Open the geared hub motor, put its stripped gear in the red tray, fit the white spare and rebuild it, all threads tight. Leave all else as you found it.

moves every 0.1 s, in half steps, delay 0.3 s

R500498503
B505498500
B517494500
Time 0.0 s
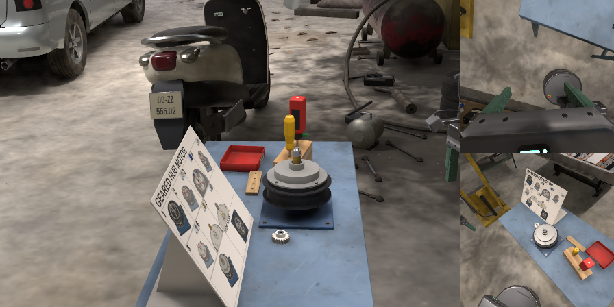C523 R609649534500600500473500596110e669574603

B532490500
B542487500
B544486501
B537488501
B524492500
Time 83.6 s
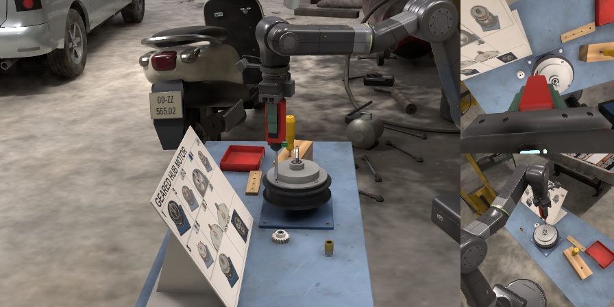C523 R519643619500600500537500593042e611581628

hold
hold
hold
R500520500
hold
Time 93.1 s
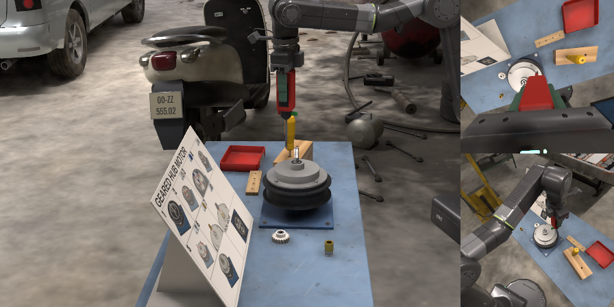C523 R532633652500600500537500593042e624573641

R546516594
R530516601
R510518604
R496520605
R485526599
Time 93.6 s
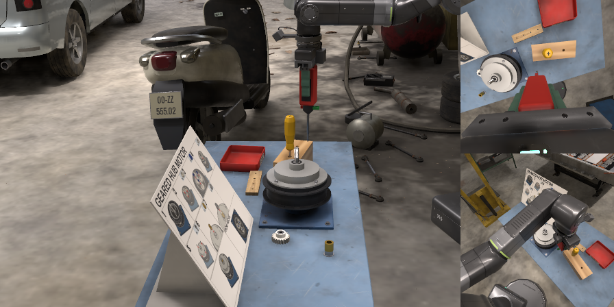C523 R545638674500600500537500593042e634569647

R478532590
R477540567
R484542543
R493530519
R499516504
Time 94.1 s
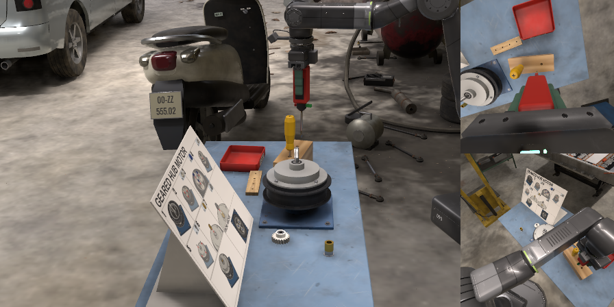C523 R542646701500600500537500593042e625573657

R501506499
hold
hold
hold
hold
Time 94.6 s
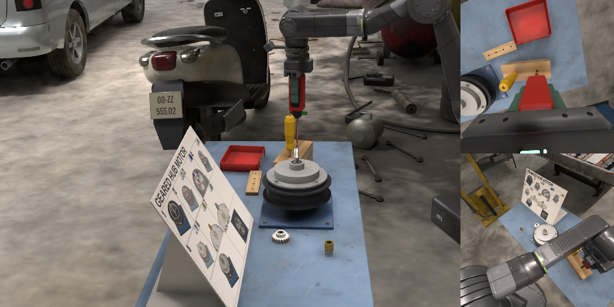C523 R540652705500600500537500593042e620576660

hold
R503496497
hold
R503496497
R503496497
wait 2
R504498499
R504500499
R504504499
R503508500
R501508499
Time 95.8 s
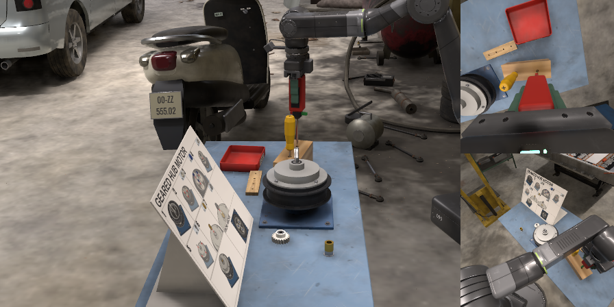C523 R540653704500600500537500593042e620576660

R503504497
hold
hold
hold
R503506500
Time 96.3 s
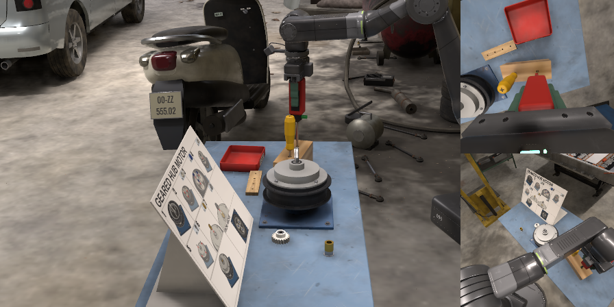C523 R540655704500600500537500593042e620576660

R503518500
R501534499
R503544497
R503546497
R503538497
R503524497
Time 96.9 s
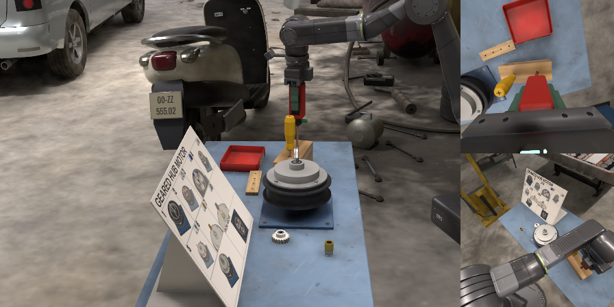C523 R540660704500600500537500593042e618577661

R503510497
hold
hold
hold
R501498499499498501528
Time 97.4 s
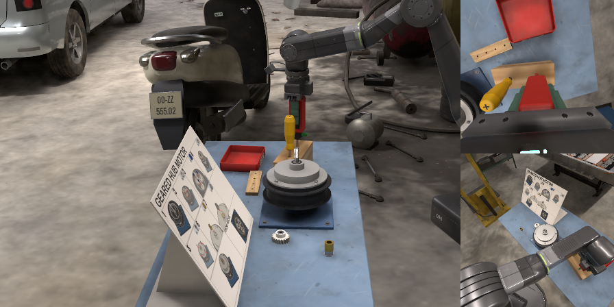C523 R540670704500600500537500593042e616578662

hold
hold
hold
hold
hold
hold
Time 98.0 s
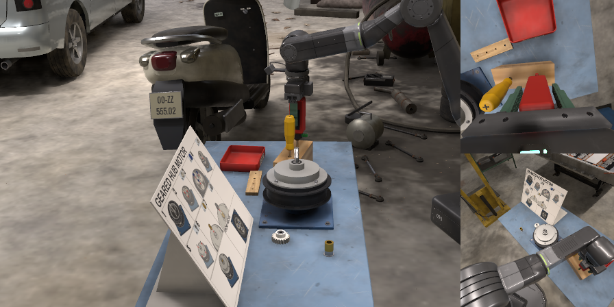C523 R540669704500600500536500593070e616578662

R504498499
hold
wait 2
R511496494501500504500
R524494490504500510500
R541492484509500520500
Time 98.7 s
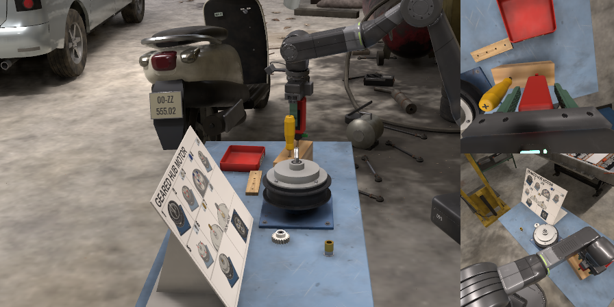C523 R540670704500600500536500593070e616578662

R549494481512500528460
R542502482513500535460
R528514488513500538460
R517524494515500537460
R510528496515500537474
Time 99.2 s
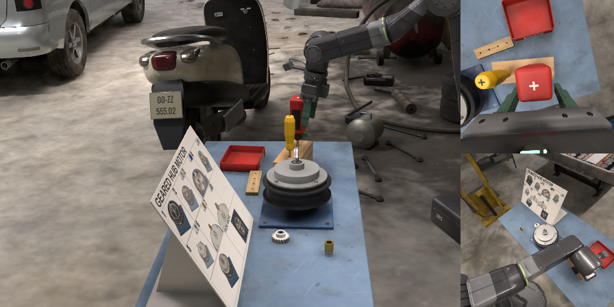C523 R550669701479597508536500593068e634570655

R501534499510500527500
R494536503506500517500
R486534506503500508500
R483526506
R487514504
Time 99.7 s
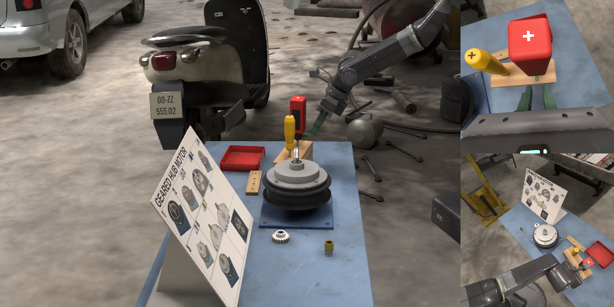C523 R552677700454587518536500593020e641567653

R493506502501500501480
R497500500
R500498500500500500500
hold
hold
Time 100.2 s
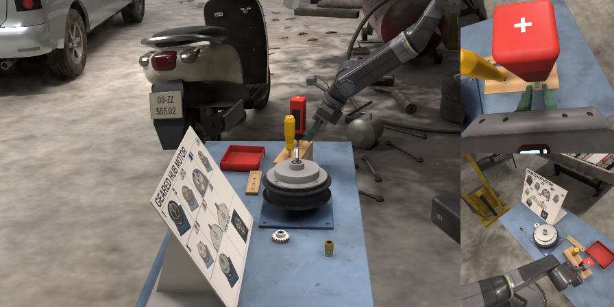C523 R548682701452586519536500593012e635569655

R497498500
R493498502
R492498503
R489500503501500501517
hold
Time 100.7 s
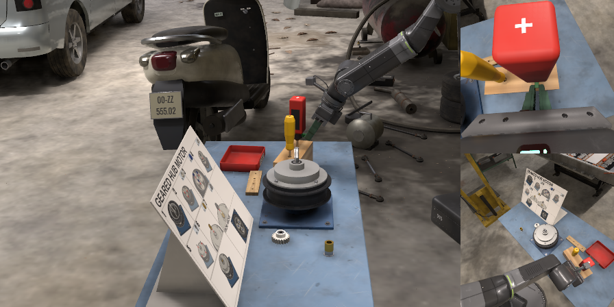C523 R548682702452586518536500593007e634569655

hold
hold
hold
hold
hold
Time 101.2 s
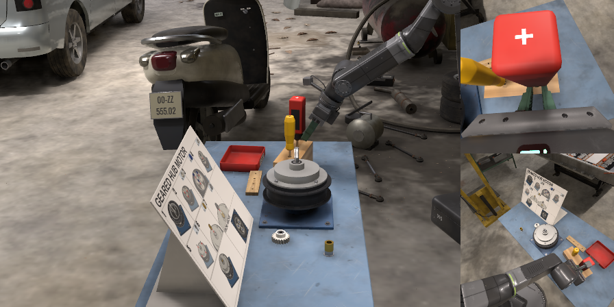C523 R546682702452586519536500593024e633570655

hold
R508494497
R514490494
R522482491497500497500
R529470487496500493500
R532450487494500486500
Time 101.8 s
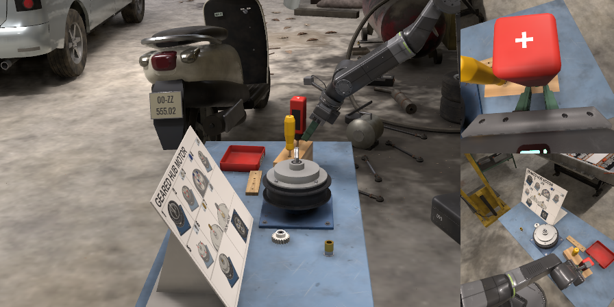C523 R547681702452586519536500593024e633570655

R532440484493500479500
R522438474491498475500
R509444459492496473536
R492458437494494475500
R479472416492492476500
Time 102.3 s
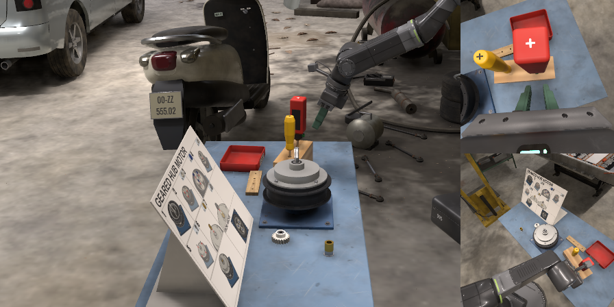C523 R555668697465593513535500593024e645566651

R471480406493492479500
R469482403493490479500
R468482400493490479500
R467482402494490480500
R467482402494490483500
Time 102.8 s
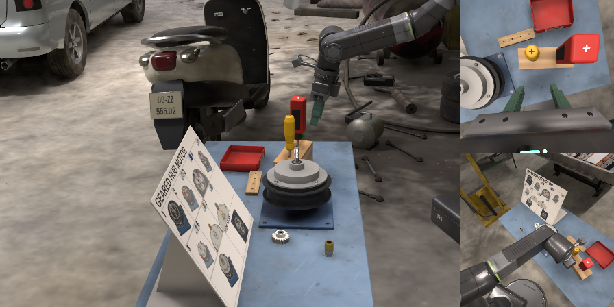C523 R550661678484598506530499596060e642567648

R467484402493490487500
R467486402496488493500
R467488404499490496500
R469496411499490499500
R472506423499492501500
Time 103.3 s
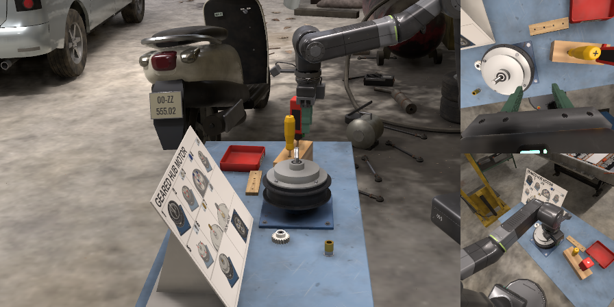C523 R541656651499600501520500598060e631570642

R479526447499494501500
R490544470
R498558487
R501560496
R501554501
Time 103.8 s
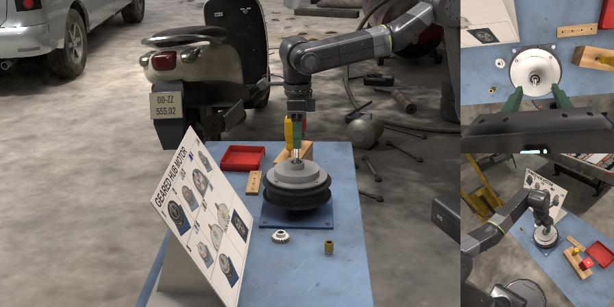C523 R533659631500600500512500599060e623574634

R501540501
R503524500
R503512500
hold
hold
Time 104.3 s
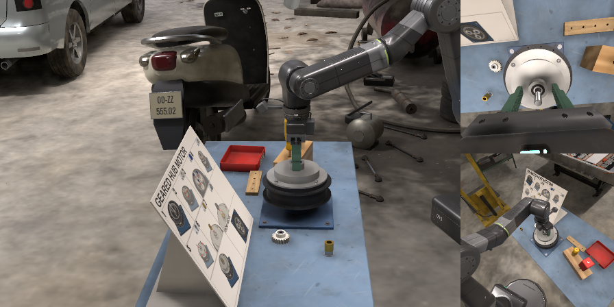C523 R533674630500600500512500599060e617577633

R501498501500500500460
R501498501500500500460
R503498500500500500460
hold
R503498500500500500460
R501498499
hold
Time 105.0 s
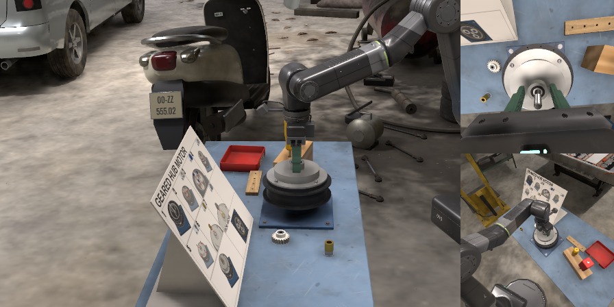C523 R533674630500600500512500599041e617577633

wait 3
R501496499
R501492499
R501482499
R501472499
R501462499
R501456499
R501450499
R501444499
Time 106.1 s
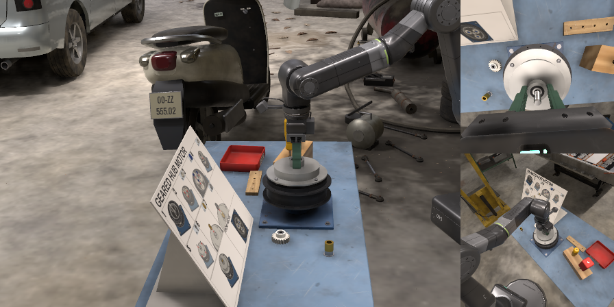C523 R533671630500600500512500599040e619576633

R501442499
R503444500
R503444500
R503442500
R503448494
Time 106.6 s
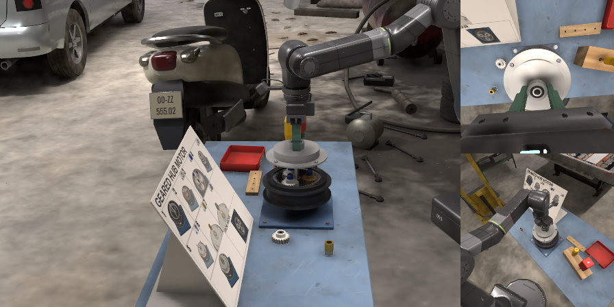C523 R533657630500600500512500599040e623574634

R504458487
R508470474
R512482464
R513494454
R515502450
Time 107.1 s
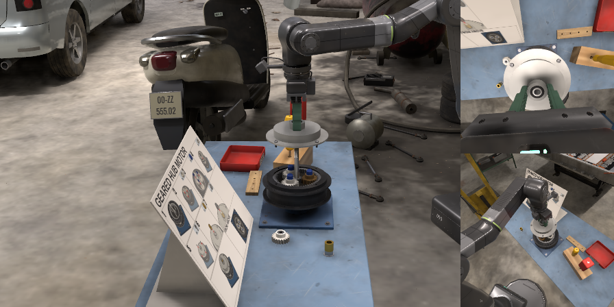C523 R533645629500600500512500599040e625573634

R515504447
R516504446
R517506447
R516510449
R513514452
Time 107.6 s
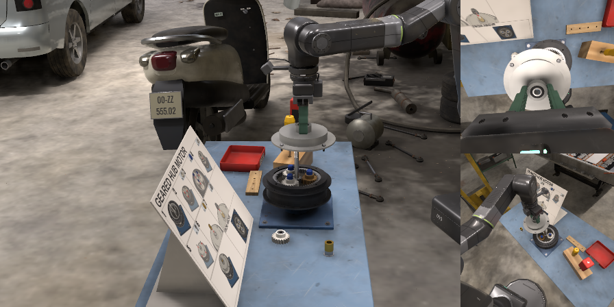C523 R536644616500600500512500599040e627572630

R513520454
R513528457
R512532459
R511534460
R512536462
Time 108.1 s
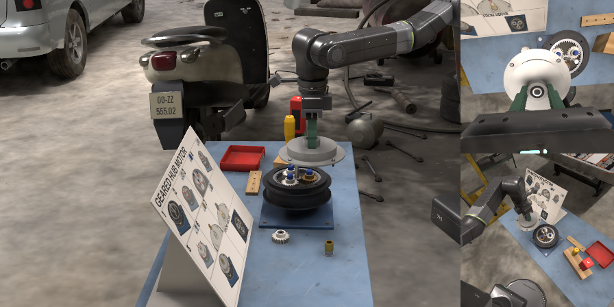C523 R540648602500600500512500599040e628573625

R513536463
R512534462
R511536463
R511538466
R509540470
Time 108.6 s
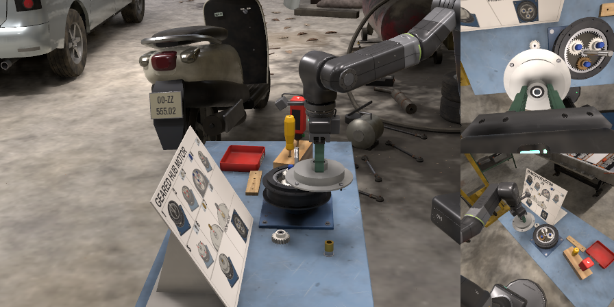C523 R543660590500600500512500599040e626575619

R509542473
R509544476
R508546477
R507548481
R505548483
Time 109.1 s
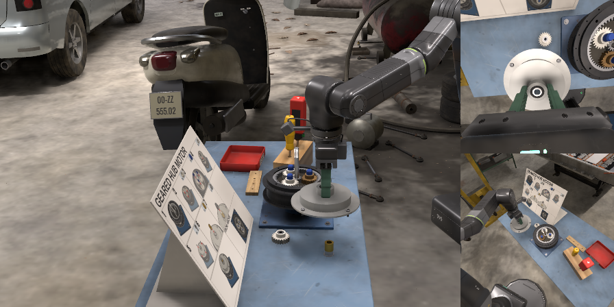C523 R545671581500600500512500599040e624577615

R507548487
R505550491
R503546497
R501544501
R501534501
